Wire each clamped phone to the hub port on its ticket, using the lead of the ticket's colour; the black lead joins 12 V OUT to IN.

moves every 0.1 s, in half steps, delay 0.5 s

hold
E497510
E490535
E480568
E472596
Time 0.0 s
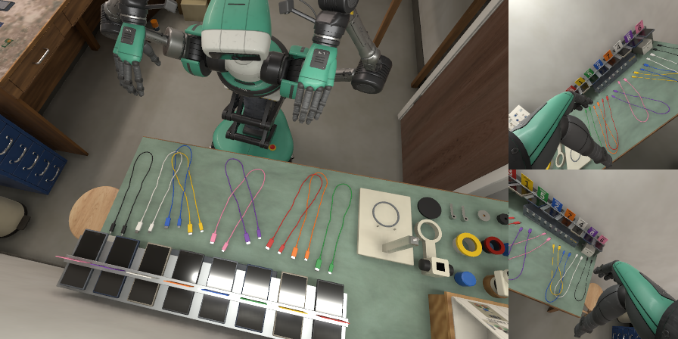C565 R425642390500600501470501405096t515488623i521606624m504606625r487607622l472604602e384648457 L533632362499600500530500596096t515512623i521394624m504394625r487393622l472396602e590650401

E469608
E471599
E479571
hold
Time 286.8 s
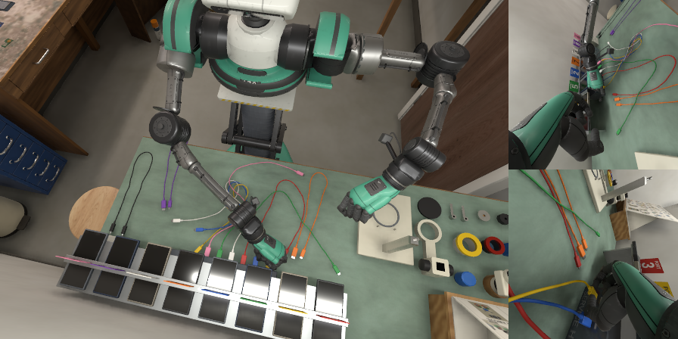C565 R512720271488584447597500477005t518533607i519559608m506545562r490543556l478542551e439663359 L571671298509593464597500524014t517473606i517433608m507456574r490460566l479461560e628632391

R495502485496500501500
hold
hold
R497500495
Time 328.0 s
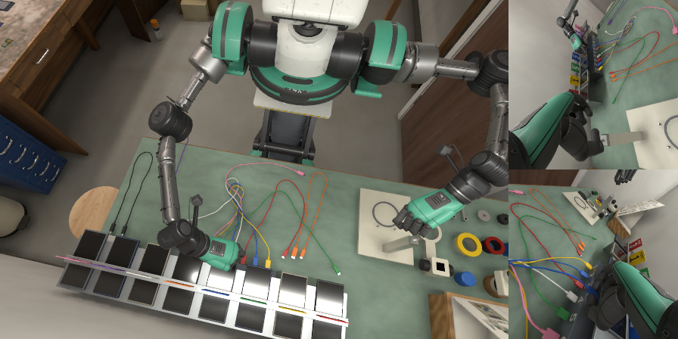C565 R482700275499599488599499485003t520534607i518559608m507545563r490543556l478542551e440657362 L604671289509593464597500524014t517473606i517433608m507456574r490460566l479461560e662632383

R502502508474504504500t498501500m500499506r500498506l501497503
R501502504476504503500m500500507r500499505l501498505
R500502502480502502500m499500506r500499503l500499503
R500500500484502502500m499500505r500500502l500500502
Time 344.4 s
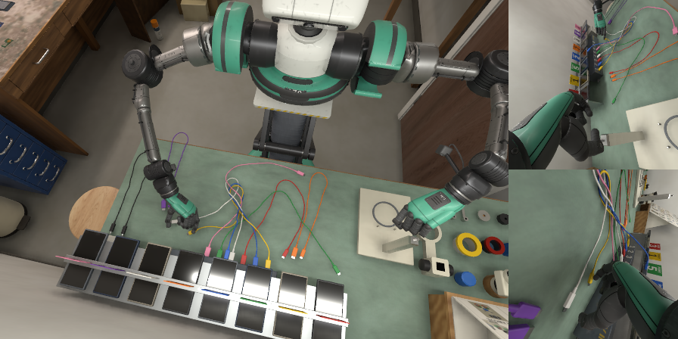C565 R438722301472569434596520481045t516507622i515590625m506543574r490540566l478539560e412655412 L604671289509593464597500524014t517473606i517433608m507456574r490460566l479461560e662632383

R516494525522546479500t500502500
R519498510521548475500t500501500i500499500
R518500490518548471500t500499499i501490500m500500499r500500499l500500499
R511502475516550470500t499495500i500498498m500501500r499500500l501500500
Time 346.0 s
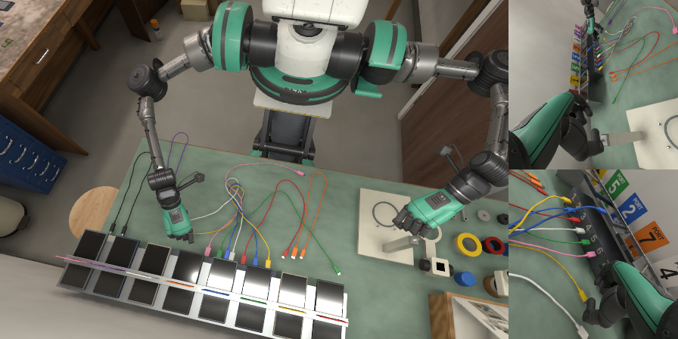C565 R445718298489599494541499409015t517527606i517569608m506543574r490540566l479539560e415660402 L604671289509593464597500524014t517473606i517433608m507456574r490460566l479461560e662632383

Rt500499501i499502501m500500501r500501501l500501500
Rt501500501i500501501
Rt500499501r500500501l500500501
R500500500500502500500i500501500
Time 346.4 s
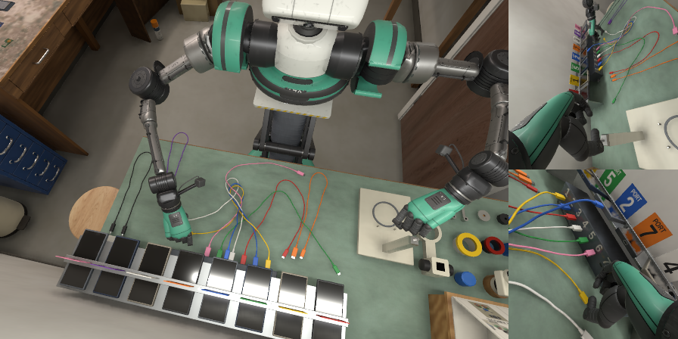C565 R445722296492600494535497406007t517530605i518561605m506543572r490540565l479539558e416662401 L604671289509593464597500524014t517473606i517433608m507456574r490460566l479461560e662632383

R500502500500518500500
R502506502500534500500
R504512501500538498500
R504518501500534498500
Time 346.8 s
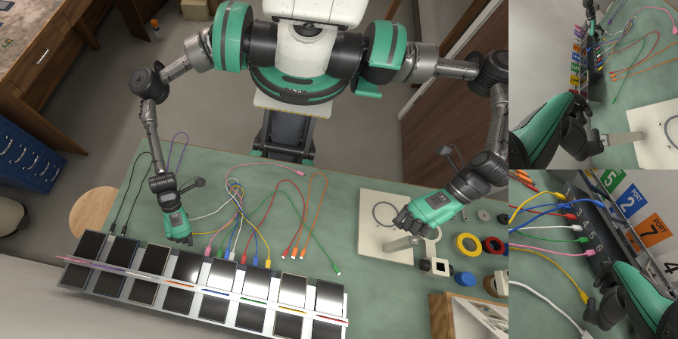C565 R445722296492600494535497406012t517528607i518565608m506544574r490541566l479539559e416662401 L604671289509593464597500524014t517473606i517433608m507456574r490460566l479461560e662632383

R502522500500526500500
R500524500500518500500
R500524502500510500500
R500522502
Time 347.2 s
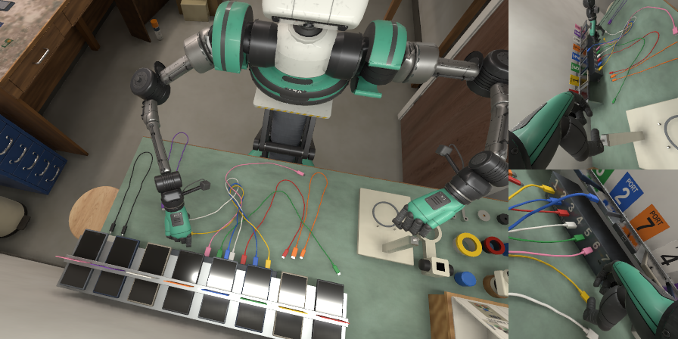C565 R445723296492600496520497402011t517529607i518566607m506544574r490540566l479539560e417663401 L604671289509593464597500524014t517473606i517433608m507456574r490460566l479461560e662632383

R500516500
R502510500
hold
hold
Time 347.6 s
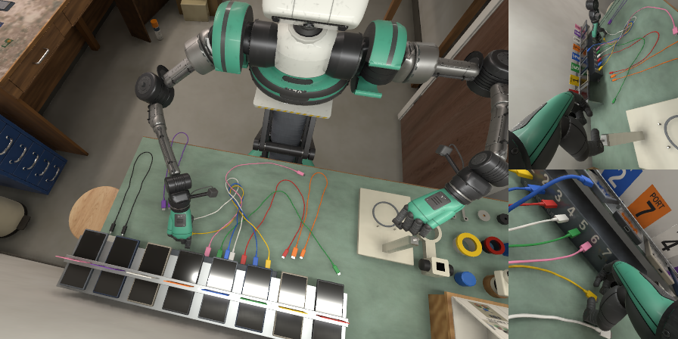C565 R445728296492600497502497400011t517529607i518566607m506544574r490540566l479539560e419667401 L604671289509593464597500524014t517473606i517433608m507456574r490460566l479461560e662632383

R500502500t501499500
hold
hold
R498504500t500504501i500496501
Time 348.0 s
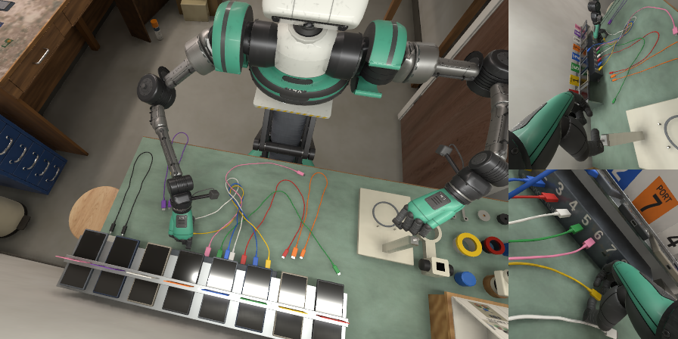C565 R445731296492600497502497400011t517529606i518566607m506544574r490540566l479539560e420669401 L604671289509593464597500524014t517473606i517433608m507456574r490460566l479461560e662632383

R496504501
Ri500496501
Rt500503500i500495500
Ri501495500
Ri501495500
Ri500500501
Rt501502498i501497498m500500499r500500499l500500499
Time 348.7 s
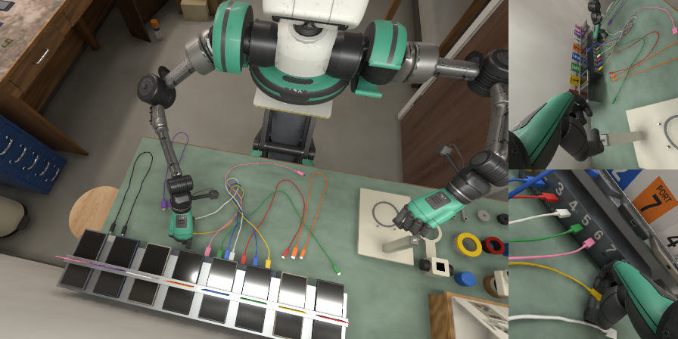C565 R445731296492600497502497400007t517531606i518562608m506544574r490540566l479539560e420669401 L605671289509593464597500524014t517473606i517433608m507456574r490460566l479461560e662632383

Rt501507496i501493496m500500497r500500497l500500497
Rt502510495i502490495l501500497
Rt501509496m500500497r500500497
Rt501510495i502489495m500500497r500500497l501501497
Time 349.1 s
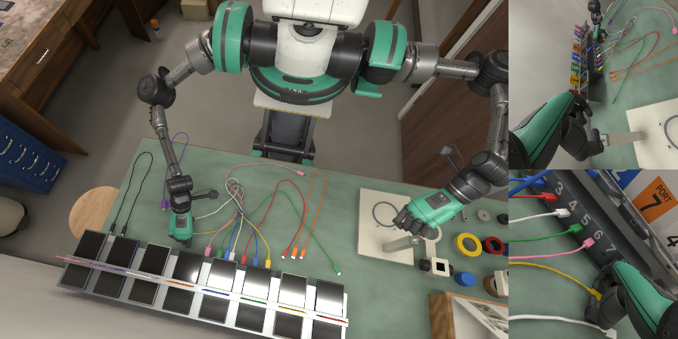C565 R445731296492600497502497400003t517533606i519558608m506544574r490540566l479539560e420669401 L604671289509593464597500524014t517473606i517433608m507456574r490460566l479461560e662632383

Rt501511495m500500497
R500502502m500500497r500500497
R500492502m500500497r500500497l500500498
R502478502
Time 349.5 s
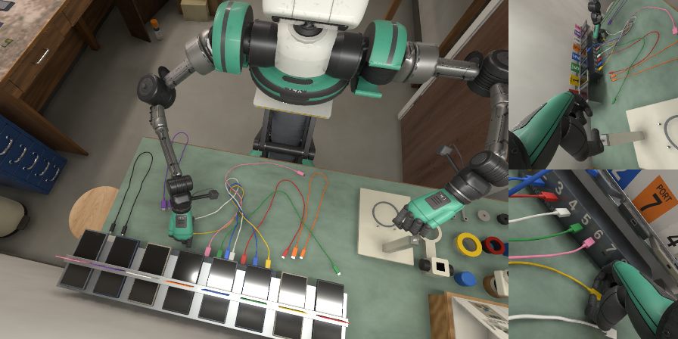C565 R445731296492600497502497400002t518534605i519558607m506544572r490540564l479539557e420669401 L604671289509593464597500524014t517473606i517433608m507456574r490460566l479461560e662632383

R504456501m500500497r500501497l500500498
R509442504
R516432507500490500500m500500497l500501498
R525430509500478500500m500501498r499501499e484466502
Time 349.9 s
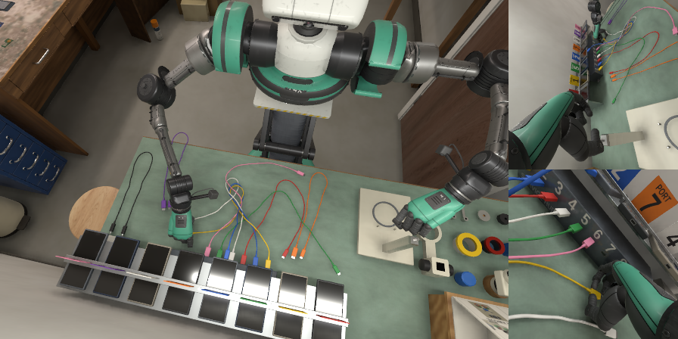C565 R445731296492600497502497400001t518534606i521557607m506544568r490540560l479540554e420669401 L604671289509593464597500524014t517473606i517433608m507456574r490460566l479461560e662632383

R531434512500466502500
R535438511500458500500
R537444510500454500500t502511495i499489494r500501499l500501500
R539450510500452500500
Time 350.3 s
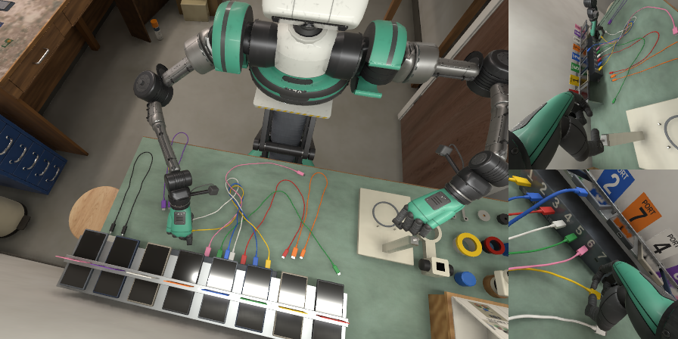C565 R446721297492600497502497400001t518534606i521557608m506544565r491541557l479540552e418666401 L604671289509593464597500524014t517473606i517433608m507456574r490460566l479461560e662632383

R543458509502450500500
R546462506502450500500
R548468504502450498500
R548474502500448498500
